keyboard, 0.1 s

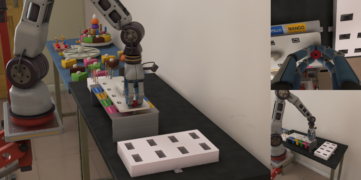R -12 557 1382, 0 100 0, 23 0 -97, 4, tips 19 -10 146, 18 11 146, -18 11 146, -18 -11 146. Camera 698, 0 35 94, 100 1 0

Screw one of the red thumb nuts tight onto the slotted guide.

> e11 x2 index 0 1 1 ring 0 -1 0
